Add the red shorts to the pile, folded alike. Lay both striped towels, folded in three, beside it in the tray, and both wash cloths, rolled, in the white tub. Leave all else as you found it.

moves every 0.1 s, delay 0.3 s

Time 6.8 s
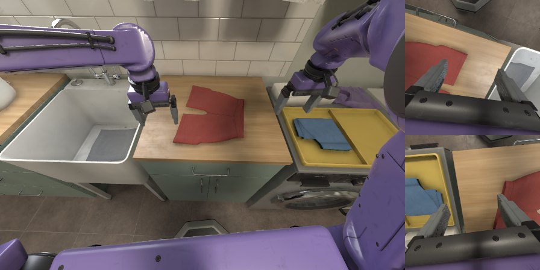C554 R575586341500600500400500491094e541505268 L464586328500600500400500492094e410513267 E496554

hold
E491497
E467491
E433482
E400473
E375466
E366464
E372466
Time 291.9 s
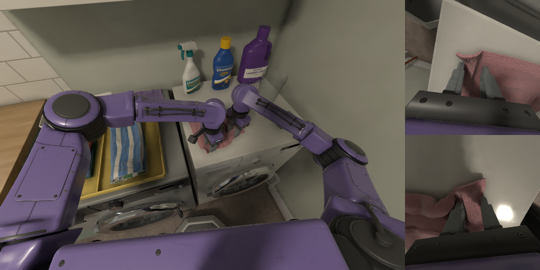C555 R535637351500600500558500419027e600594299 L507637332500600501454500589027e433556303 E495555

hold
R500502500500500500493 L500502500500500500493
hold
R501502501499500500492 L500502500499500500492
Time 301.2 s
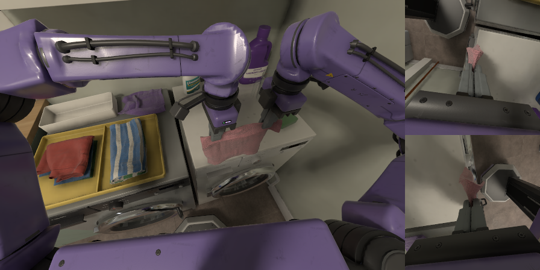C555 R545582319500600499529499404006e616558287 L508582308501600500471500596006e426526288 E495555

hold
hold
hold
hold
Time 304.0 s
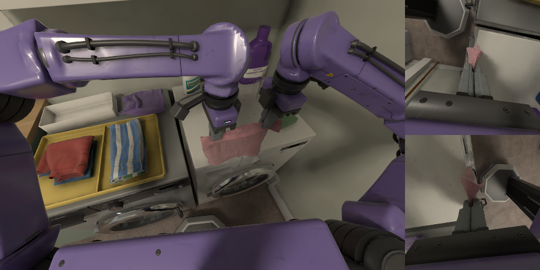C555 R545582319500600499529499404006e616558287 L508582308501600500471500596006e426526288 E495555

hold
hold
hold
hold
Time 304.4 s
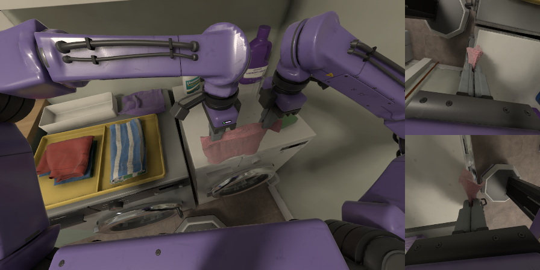C555 R545582319500600499529499404006e616558287 L508582308501600500471500596006e426526288 E495555

hold
hold
hold
hold
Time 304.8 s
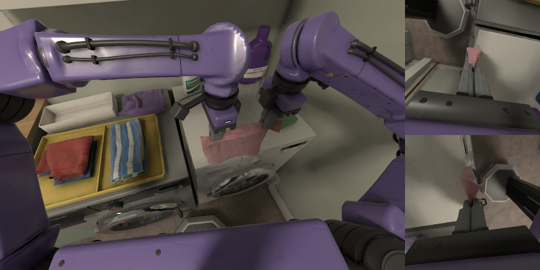C555 R545582319500600499529499404006e616558287 L508582308501600500471500596006e426526288 E495555

hold
hold
hold
hold
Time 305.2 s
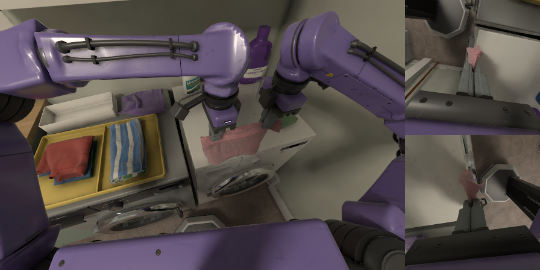C555 R545582319500600499529499404006e616558287 L508582308501600500471500596006e426526288 E495555

hold
hold
hold
hold
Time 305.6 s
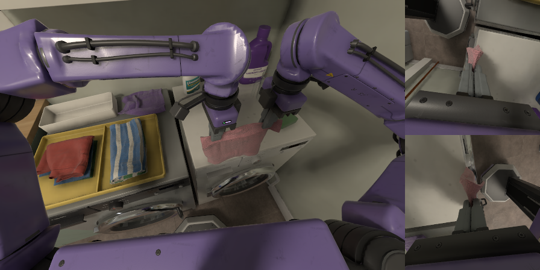C555 R545582319500600499529499404006e616558287 L508582308501600500471500596006e426526288 E495555

hold
hold
hold
R502501495 L501502495
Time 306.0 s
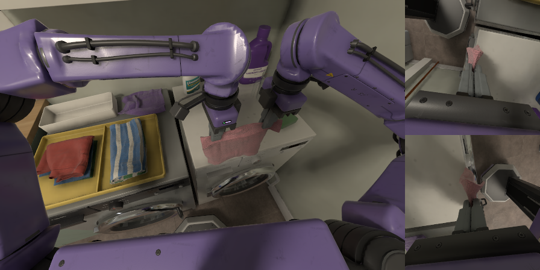C555 R545582319500600499529499404006e616558287 L508582308501600500471500596006e426526288 E495555

R504503489 L502503489
R506505484 L504506483
R507508482 L505508481
R505511487 L504512485
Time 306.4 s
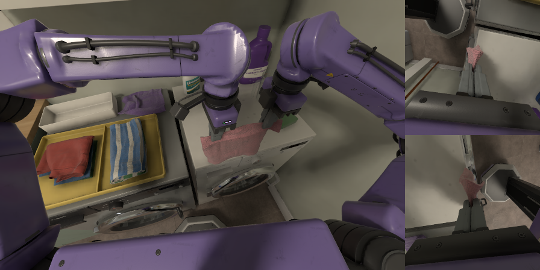C555 R545582318500600499529499404006e617558286 L508582307501600500471500596006e426525288 E495555

R503515494 L501516493e501506505
R500519502 L499520501
R498521508 L497522508
R496518515 L495518514
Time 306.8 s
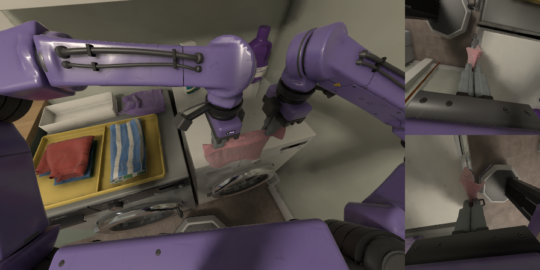C555 R547585313500600500529500404006e620559283 L509584302500600500471500596006e426525288 E495555

R495513521 L493513520
R492508529e488507518 L491508528
R490505536501501500500e484508522 L488506536
R488504543 L486505543
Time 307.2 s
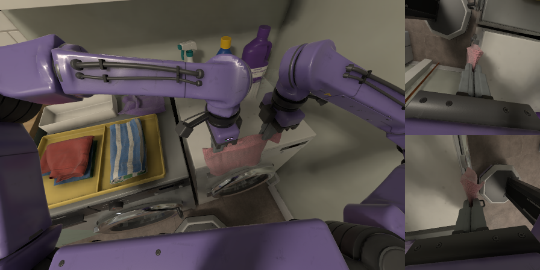C555 R546591317500600499529499404006e619562285 L508591305500600500471500596006e426528290 E495555

R487504547 L485505546e496516509
R487505546 L485505546e498516509
R488506544 L486507543e499516509
R489509541 L487510541e501516509
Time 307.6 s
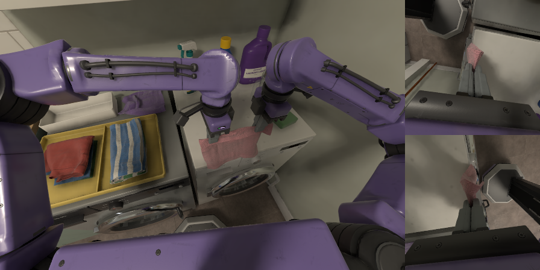C555 R543592327500600499529499404006e613564293 L505592316501600500471500596006e424532293 E495555

R489513539 L488514538
R490519537 L489520536
R490524536 L489525535
R491527534 L489529534
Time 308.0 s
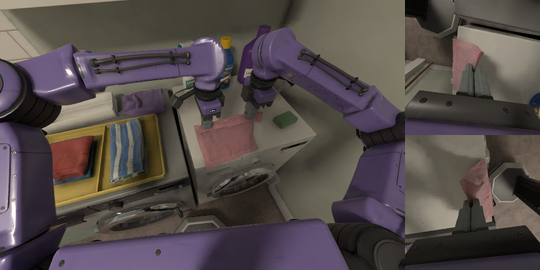C555 R538595343500600499528499404006e605566300 L501595331501600499471501596006e425537296 E495555

R491529533e480522513 L489530533e504523510
R492530530e481523511 L490530530501500501500e503524509
R493530528502500500500e482525509 L491530528502500501500
R493529526504500500500 L492529526504500501500
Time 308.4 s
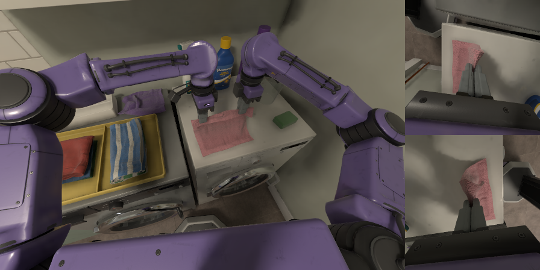C555 R535602352500600499528499404006e599571305 L498602341501600499471501596006e426544299 E495555

R494527525505500501500 L492528525505500502500
R494527524506500501500 L492527523506500502500
R494526523507500502500 L493527522506500502500
R495527521507500502500 L493527520507500502500
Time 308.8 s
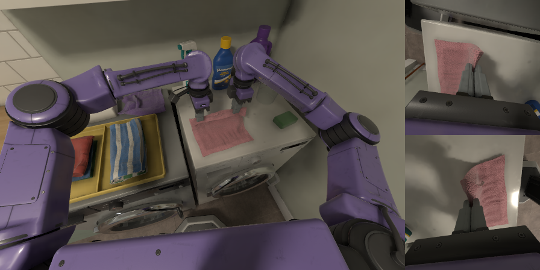C555 R532611361499600501529501404006e593578307 L495611350500600502472499596006e427550301 E495555

R495527519507500502500 L493527519507500502500
R496524515506500501500e495519498 L494524515506500502500
R498519512505500501500 L496519511505500502500
R499512507504500500500 L497513507
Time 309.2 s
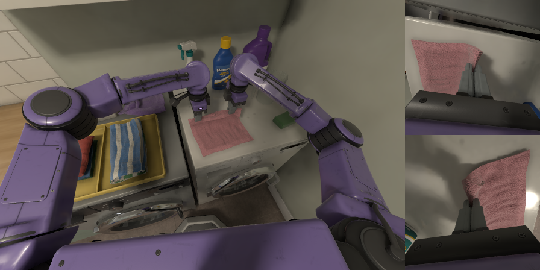C555 R530620369497600507528508404005e591584308 L493619357498600508472492596006e428554302 E495555

R500506504
L499503501
hold
hold
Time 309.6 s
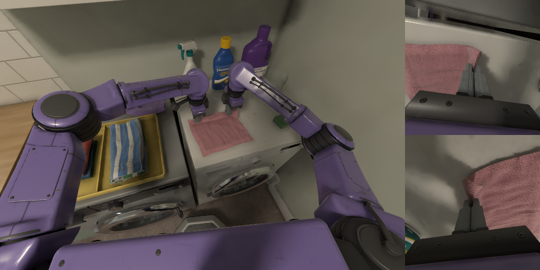C555 R529625372496599513528513405005e590587307 L492625361497599513472486595006e429556303 E495555

R500502501504500501500 L499502501504499502500e498501500
R500503503508500502500 L499503502508499503500
R500504504514500504500 L498504502514499504500
R500505505518500505500e520516484 L498504502518500505500
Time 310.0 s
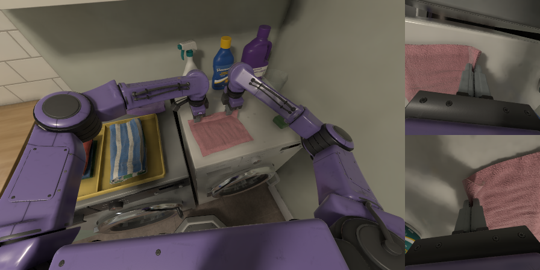C555 R529625372496599514528514405005e590588307 L492625361496599514472485595006e429556303 E495555

R500505506521500506500e522518481 L498505502521500506500
R500505506522500506500e522519479 L499505503522500507500
R500505506523500507500e522517478 L499505503522500507500
R500505506523500506500e521516477 L499506502522500507500
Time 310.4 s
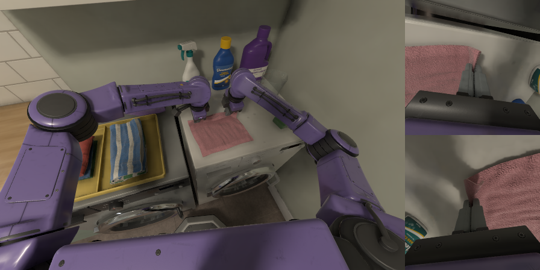C555 R529627374491595530527532409005e595592303 L491627362491595531473467591006e427554302 E495555

R500506505523500506500 L499507501522500507500
R500506504523500506500 L499507500522500507500
R500508502523500507500 L499508500522500507500e516498501
R501508501523500507500 L499509500522500507500
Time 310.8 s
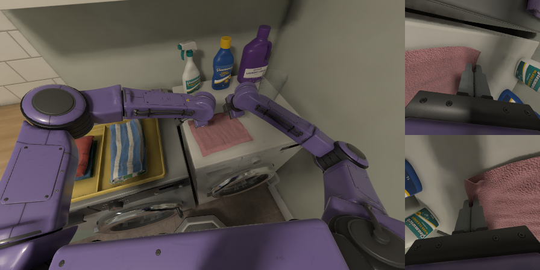C555 R528629376483582555523558422005e602597296 L491629363483581556477441578006e429551302 E495555

R501508499523500506500 L499509499522500507500
R502507498522500506500e514514475 L500507498522500506500
R502505497519500505500 L501505496518500505500
R502503495515500504500 L501504495514500504500
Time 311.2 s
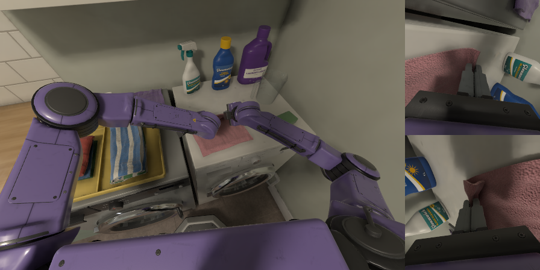C555 R528631376478566572518575436005e608601288 L491631363478566572481425563006e435551302 E495555

R502502494 L501504494
R502503493 L501504493
R502503494 L502503493
R503503494 L501502494
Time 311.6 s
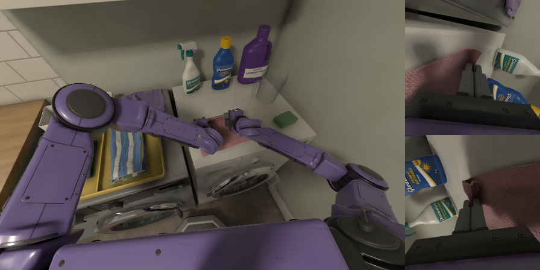C555 R529632374475551582514586451005e611604282 L491632362476551583486414548006e441551302 E495555

L501501496
hold
hold
hold
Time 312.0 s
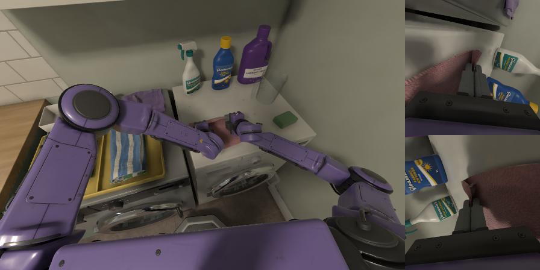C555 R529633373475550583514586452005e613604280 L492633360476550583486414548006e442551302 E495555

R500498501500500499510 L499499500500500500504
R500497502499500499518 L499497501499500499517
R500495502497500499500 L499496501497500499500
R499495500494500499524 L500497499494500498507
R500496496491500497500 L501497496491500497500
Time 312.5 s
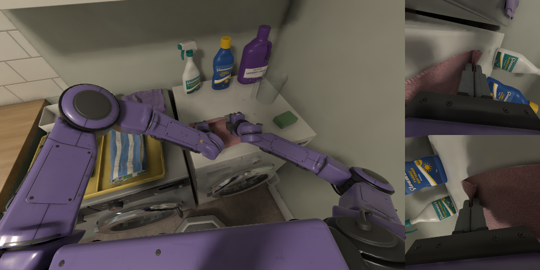C555 R529633373475550583514586452005e613603280 L492632360476550583486413548020e442551302 E495555

R502499491488500496505 L503498491488500496506e486498500
R503498488487500496500 L504498488486500496500
R504499486486500496504 L504499486485500496504
R504499485486500496500e499493506 L504499486486500496500
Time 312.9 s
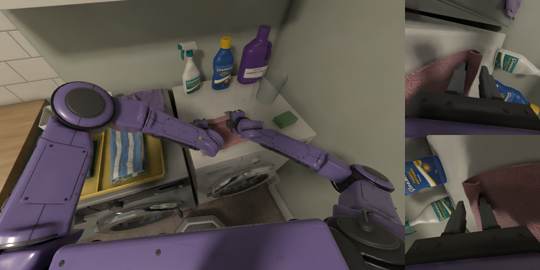C555 R529631372476556579516583446034e612601283 L492631359477556580484417553034e439549302 E495555

R504499486485500496504e497495507 L504499487486500496503
R503498489485500496500 L503498489486500496500
R502497492485500496503 L503497492486500496504
R501496495486500495500 L501497495486500496500
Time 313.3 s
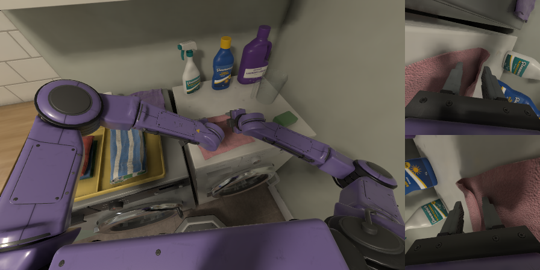C555 R531631367480571568520571432041e612599284 L494631354480571568480429568041e434548301 E495555

R500496497486499495504 L501496497485500495503
R500495498486499495500 L500496498485500495500
R500495499486500496500 L500495499486500495500e487505500
R500495499488500497500 L500495500488500497500e491507501
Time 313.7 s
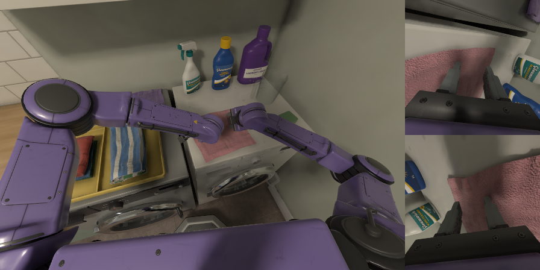C555 R532630365484582555523558422048e610597289 L494630352483581556477442578048e431548301 E495555

R500496500490500497500 L500496500491500497500
R500497500494500498500 L500498500494500498500
L500499500497500499500
hold
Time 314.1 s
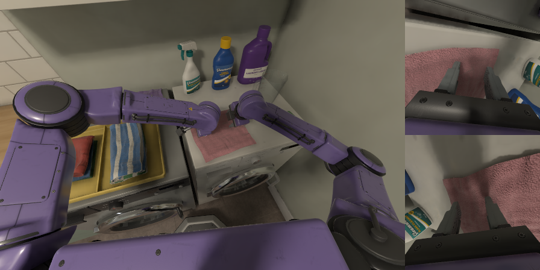C555 R532629365487589544526546415048e606594294 L494628352487589544475454585048e427550301 E495555

hold
R500500500
hold
hold
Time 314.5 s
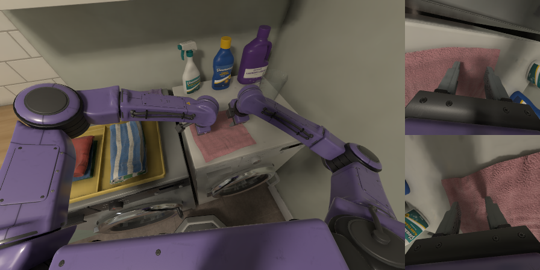C555 R532628365488591540526542413048e605594295 L494628352488591541474458587048e427551301 E495555

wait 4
R506498494497500499503e503500498 L502498492497499499503
R513496486493499498504e507496496 L505496484493498498504
R521494477489498497500e512491493 L508494473489497496500
R527493471485498496500e514486492 L511494466486496495500
R528495469483498495500e514485492 L512496462484496495500
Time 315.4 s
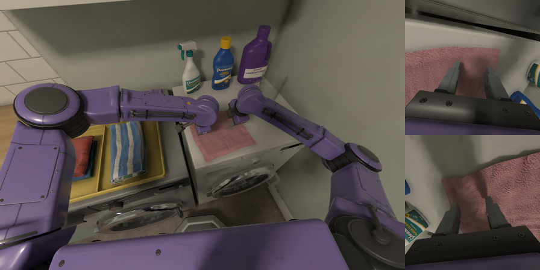C555 R533628364488591539526541413053e606594294 L495628351489591539473459587052e427550301 E495555

R528497470483498494500e513484493 L512498462483495495500
R525501472484497494503e511489493 L511501464484496495500
R523504474486497495500 L510504466486496495503
R521508476487497496500 L509507468488497495500
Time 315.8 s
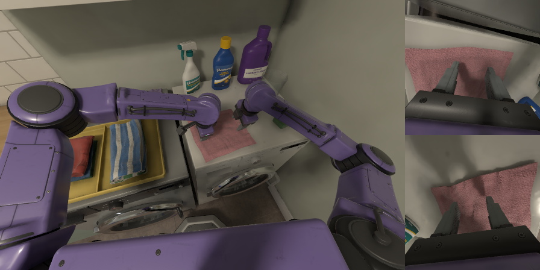C555 R541626355492597524530525408052e611589291 L498626340492597524468475591052e426549301 E495555

R519510478489498496500 L508510470489497496500
R516511482490498496500 L507511475491497497500
R511510487492499497500 L505510482493497497500
R506507493 L503507489495498498500
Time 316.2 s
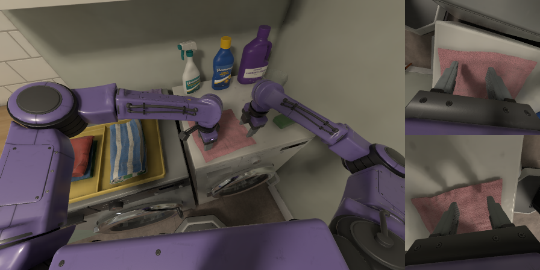C555 R548627347497600508534509406055e614587289 L502627329497600509463491592055e426550301 E495555

hold
R501501499 L500501498
hold
hold
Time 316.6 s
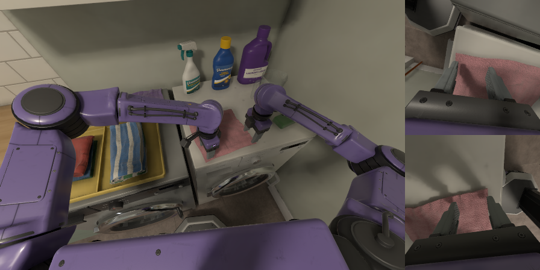C555 R552630342500600500535500406055e615586288 L503630323500600501460499592055e426551301 E495555

hold
R499503500500499500500 L500503500e499505501
R498507500500498500500 L500507499
R498513501500497500500 L500513499
R497516501500496500500 L500516499
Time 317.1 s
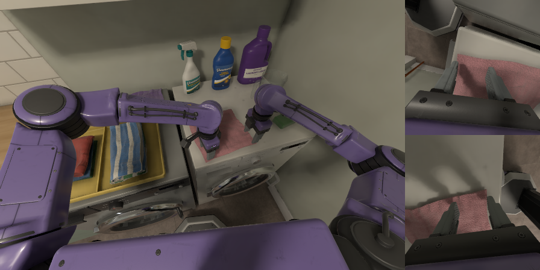C555 R552631342500600500535500406055e615586288 L503630323500600500460500592055e426552301 E495555

R498516502 L500516499
R498513501500497500500 L501513499
R499508501 L500508499
hold
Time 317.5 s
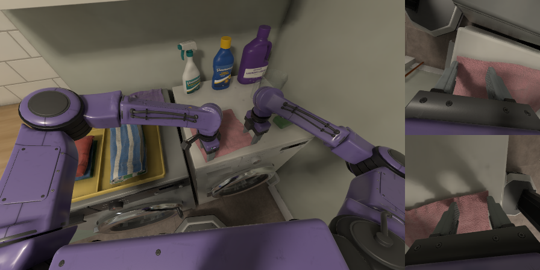C555 R551635343500600500539500408055e614588288 L503635322500600500460500592055e426554302 E495555

hold
hold
R500502500500500500493 L500502500500500500493
hold
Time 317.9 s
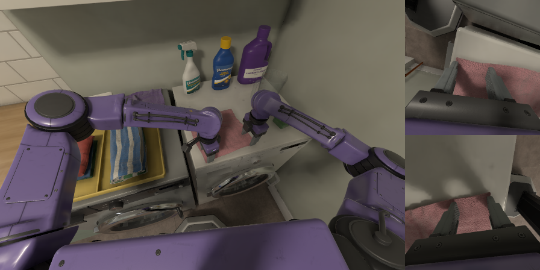C555 R551637343500600500540500408056e614589288 L503637323500600500460500592055e426555303 E495555

hold
hold
R500502500499500500494 L500503500499500500494
hold
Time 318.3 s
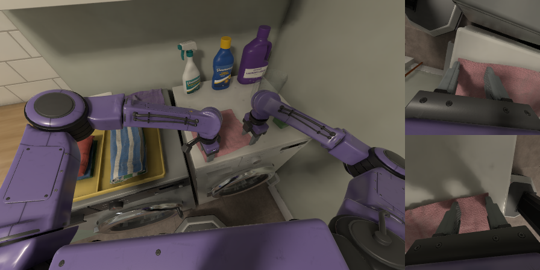C555 R551637343500600500540500408049e614589288 L504637323500600501460499592049e427555302 E495555

R500503500499500500494 L500503500499500500494
hold
R501503500500500500493 L500502500500500500493
hold
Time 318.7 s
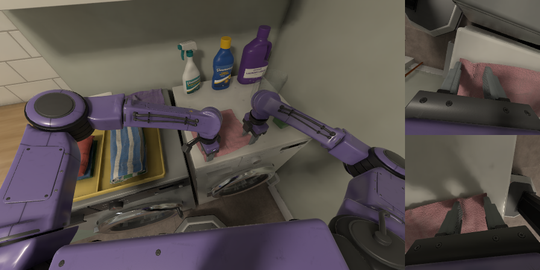C555 R551637343500600500540500408037e614589288 L504637323500600500460500592037e427555302 E495555

R501503500500500500494 L500503500500500500494
hold
hold
R501502500499500499493 L499502500499500500494
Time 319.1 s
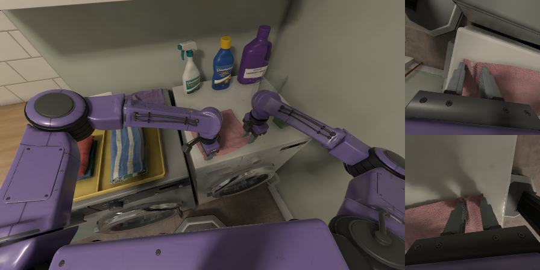C555 R551637343499600500540501408025e614589288 L504637323500600501460499592025e427555302 E495555

Re498503501
hold
hold
hold
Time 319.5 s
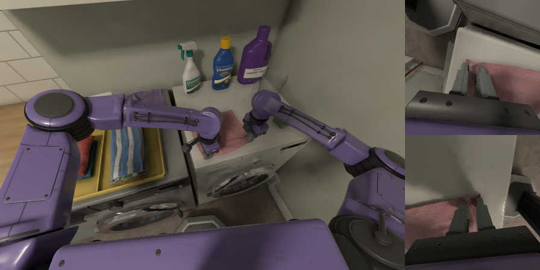C555 R551637343500600500540500409019e614589288 L504637322500600500460500592020e426555302 E495555

hold
R500502500500500500495 L500502500500500500494
hold
L500502500
hold
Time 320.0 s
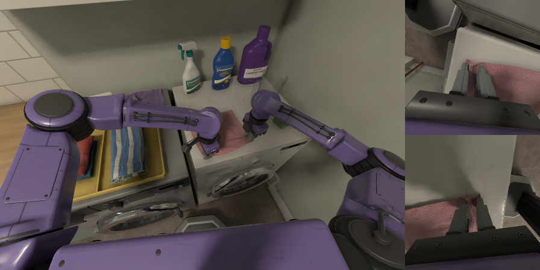C555 R551637343500600500540500409019e614589288 L504637322500600500460500592018e426555302 E495555

R501502500500501500493 L500502500499500500493
R501502500500501500493 L500502500499500500493
hold
hold
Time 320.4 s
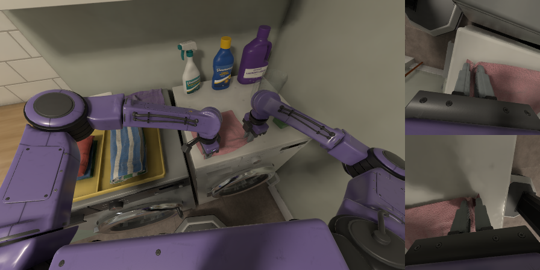C555 R551637343500600500540500409007e614589288 L504637322500600501460500592007e426555302 E495555

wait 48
R500498500 L499498501500501500500
R500493500 L498493502e496498499
R500485499500502500500 L498485502500502500500e496494498
R500477498500503500495 L497477502500502500500e495491497
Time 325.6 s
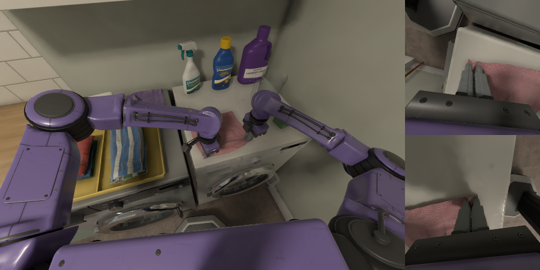C555 R551636343500600500540500408007e614589288 L504636322501600500460500592007e426555302 E495555

R500471497500503500500 L497471500500503501500e495487496
R500468495500503500500 L497468499500503500500
R500465494500503500500 L497466498500503500500
R500463493500504500500 L497464497500503500500
